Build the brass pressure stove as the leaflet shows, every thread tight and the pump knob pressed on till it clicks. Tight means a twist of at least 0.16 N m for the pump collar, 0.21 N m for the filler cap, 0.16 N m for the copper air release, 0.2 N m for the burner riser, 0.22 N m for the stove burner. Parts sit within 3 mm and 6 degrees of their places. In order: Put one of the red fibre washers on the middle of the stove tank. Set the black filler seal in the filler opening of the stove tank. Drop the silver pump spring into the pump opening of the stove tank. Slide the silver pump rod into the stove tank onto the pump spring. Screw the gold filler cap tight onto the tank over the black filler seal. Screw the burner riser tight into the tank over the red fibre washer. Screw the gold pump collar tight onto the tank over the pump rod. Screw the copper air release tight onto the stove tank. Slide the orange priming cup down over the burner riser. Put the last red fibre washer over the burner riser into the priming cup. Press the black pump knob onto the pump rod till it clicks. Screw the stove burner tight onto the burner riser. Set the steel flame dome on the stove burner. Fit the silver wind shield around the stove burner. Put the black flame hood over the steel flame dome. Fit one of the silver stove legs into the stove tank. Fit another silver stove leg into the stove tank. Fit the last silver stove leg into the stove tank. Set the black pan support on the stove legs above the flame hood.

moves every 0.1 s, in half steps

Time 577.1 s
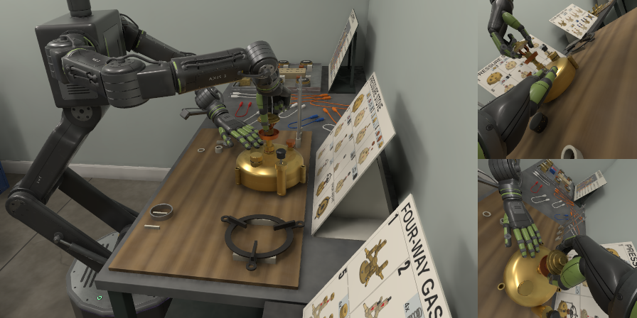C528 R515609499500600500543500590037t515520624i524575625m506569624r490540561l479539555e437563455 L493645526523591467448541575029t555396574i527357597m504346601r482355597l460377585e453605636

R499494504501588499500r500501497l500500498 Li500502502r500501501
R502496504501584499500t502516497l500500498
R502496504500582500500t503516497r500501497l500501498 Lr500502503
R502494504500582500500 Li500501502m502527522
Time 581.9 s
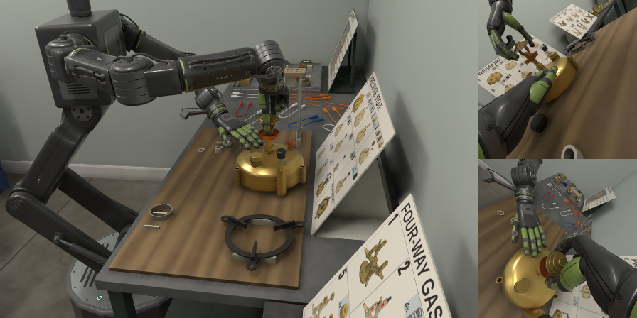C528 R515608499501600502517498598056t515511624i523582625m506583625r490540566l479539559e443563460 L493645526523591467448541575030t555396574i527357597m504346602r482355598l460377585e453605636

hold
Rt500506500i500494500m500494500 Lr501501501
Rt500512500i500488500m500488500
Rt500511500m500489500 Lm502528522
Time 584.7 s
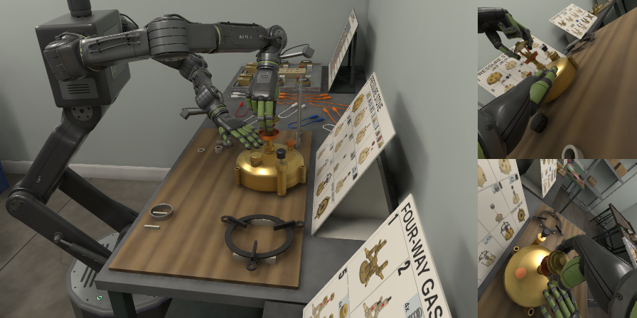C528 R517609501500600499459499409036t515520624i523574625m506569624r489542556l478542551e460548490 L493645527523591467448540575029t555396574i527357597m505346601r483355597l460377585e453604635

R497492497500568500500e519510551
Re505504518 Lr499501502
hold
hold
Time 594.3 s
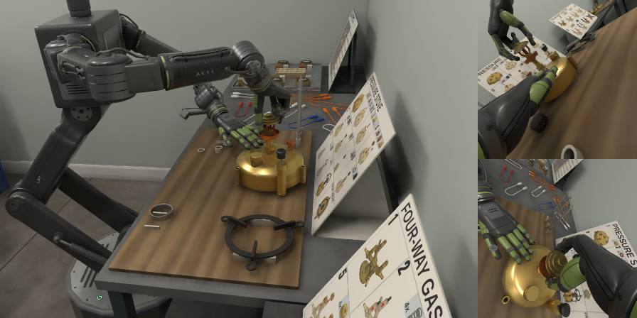C528 R515609500500600501562499578056t515511624i524582625m506582625r490540566l478539560e435560453 L493645526523591467448541575030t555396574i527356596m505346601r483355597l460377585e453605636

Lm501527522r500505505
Li499500500r500502502
Lr499500500
hold
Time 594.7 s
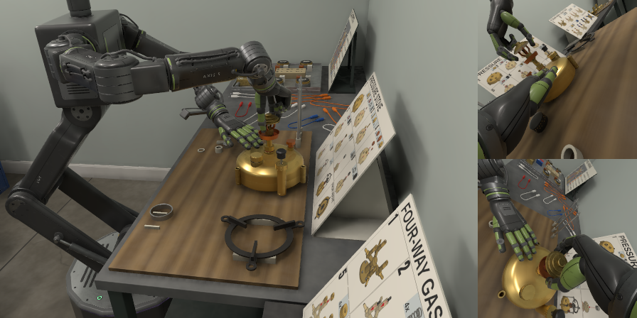C528 R515609500501600501548498588056t515511624i524582625m506582625r490540566l478539560e437560455 L493645526523591467448541575030t555396574i527356596m504346601r483355597l460377585e453605636

Lm501528522r500501501
Rt500511500i500489500m500490500 Lr500501501
Rt500512500i500488500m500488500 Lm501529523
Rt500503500i500496500m500496500 Lr500502502
Rt500503500i500503500m500504500r500500499l500501499 Li500501501
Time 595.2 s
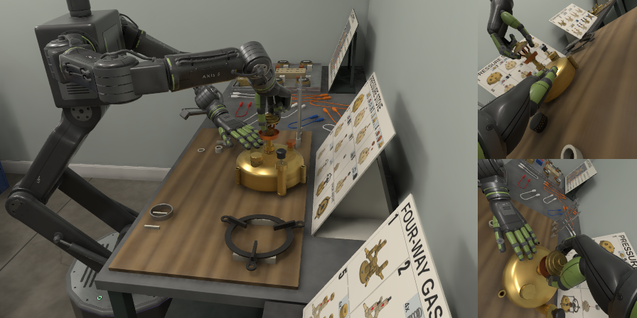C528 R515609500501600501548499588043t515516625i524575626m506573625r490540566l478539560e436560455 L493645526523591467448541575030t555396574i527356596m504346601r482355597l460377585e453605636

R500498503t501510498i499499499m500502499r500500497l501501498
Rt501516497i499495499m500497499l501501497 Li500501501
R500498503499514501500r500500497 Li500502501m502529523
R502498504499548501500t501517497i499491499m500493499r500500497l501500498
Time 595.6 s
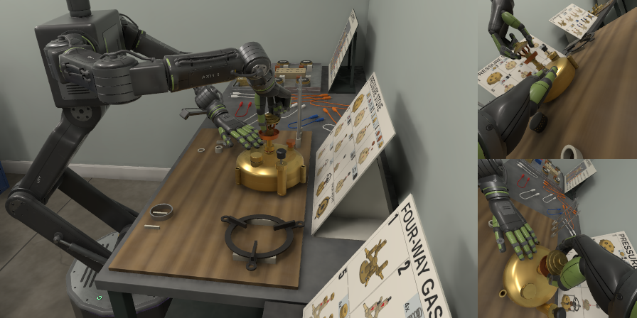C528 R515609499500600501551499586040t515520623i523576625m506573624r490540563l479540557e436560454 L493645526523591467448541575030t555396574i527356596m504346601r482355597l460377585e453605636

R500496506500574500500r500500497l500500498
R500496506500580497500i499491499r500500497l500500498
R502494504499578499500r500501497l500500498 Li500500501m502530523
R502494504500578500500r500501497l500501498 Li500500501r501502502
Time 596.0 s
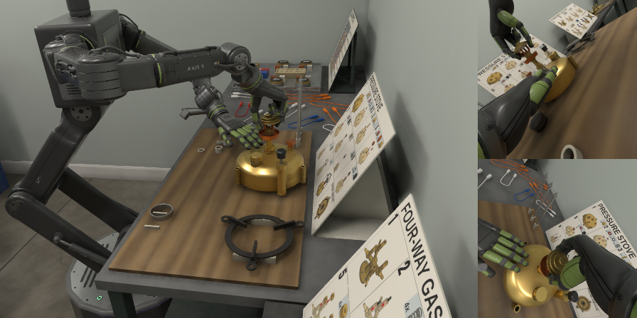C528 R515609500500600500589500546037t514520624i524575625m506569623r490540559l479540554e430557450 L493645526523591467448540575030t555396574i527357596m504346601r482355597l460377585e453605636

R503494503500580500500l500501498 Li500501501
R503494503499584499500 Li500502502
R503496503499590499500r500501499l500501498 Lr500502502
R504494501500598500500
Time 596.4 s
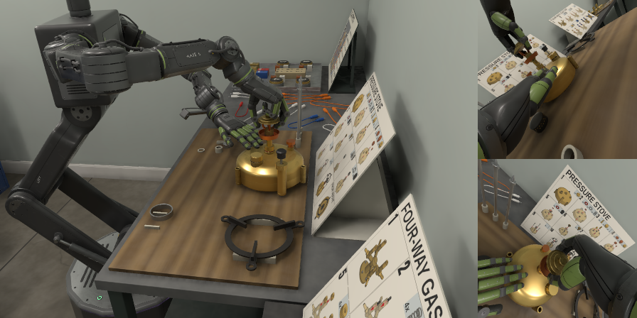C528 R515609501501600500599499486037t514520624i524574625m506569623r490541557l478541552e433554453 L493645526523591467448540575029t555396574i527357597m504346601r483355597l460377585e453605636

R504494501500602500500e561480555 Lr500502503
R504496501497602500500r500501499
R504494501497602500500 Li500502502
R504494498499602501500 Lr500502502
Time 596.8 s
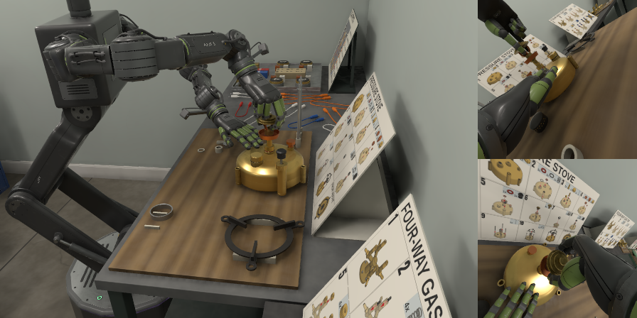C528 R515609502501600500564500423037t514520624i524574625m506569623r490542556l478542551e446552465 L493645527523591467448540575029t555396574i527357597m505346602r483355598l460377585e453605635

R503494497499602501500e558494579
R501496499499602501500e549478581 Li499501502
R500496497499604501500e543462590
R500496497499604501500e536468591
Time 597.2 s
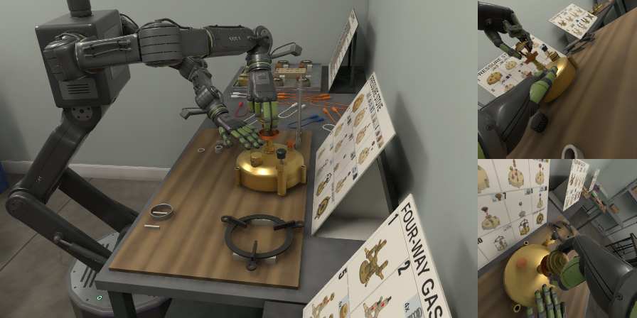C528 R516610502500600500504500400036t514520624i524574625m506569623r490542556l478542551e457548482 L493645527523591467448540575029t555396574i527357597m505346602r483355598l460377585e453604635

R500492497499602499500e533492583 Li499502502
R500492497499598499500e528522571 Lm501529522
R497494497500564500500e518522543
hold
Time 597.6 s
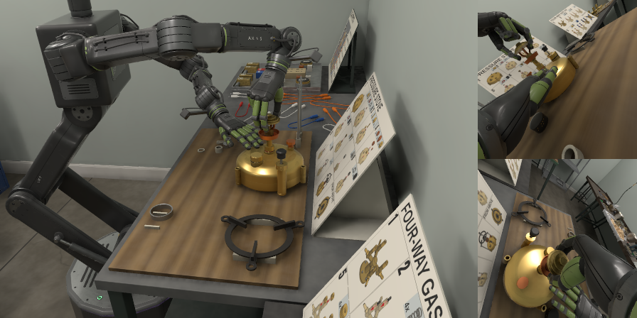C528 R517609501499600499435499424036t514521624i524574625m506569624r490542556l478542551e462550496 L493645526523591467448541575029t555396574i527357597m505347602r483355598l460377585e453605635

Lr499501501
Rt503515498r499501500 Li499501502
R497498500500500500500
Li500501501
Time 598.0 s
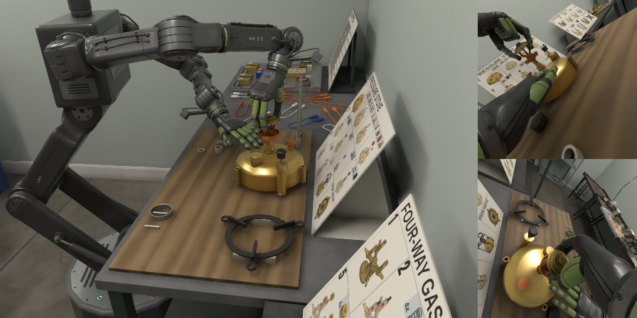C528 R517610501499600500433499425037t515520624i524574625m506569624r490543556l478542551e462550497 L493645526523591467448541575029t555396574i526357597m505347602r482355598l460377585e453605636

Li500501501m501528522
hold
Rt501514498i499492499
R497496497500494500500t501506499i500496500m500499500 Li500501501
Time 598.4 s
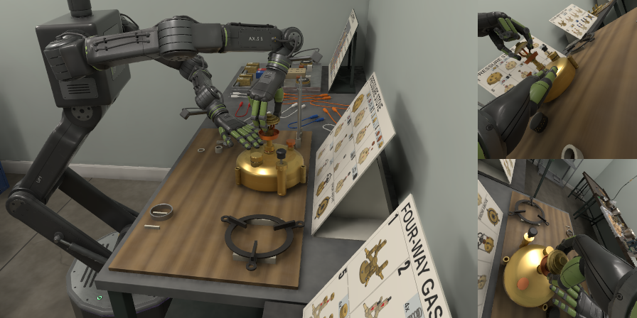C528 R517610501499600500433499425037t515520624i524574625m506569624r489543556l478542551e462550497 L493645526523591467448541575030t555396574i526356597m505346602r482355597l460377585e453605635

R497494497500488500500t500499500i500501500m500501500 Li500501500
R497494497500460500500t500498500i500502500m500503500
R498496496500422500500t500497500i500504500m500505500 Li500501501m500529522
R497496497500400500500t499494500i500508500m500511501r500499502l500499501e468460437
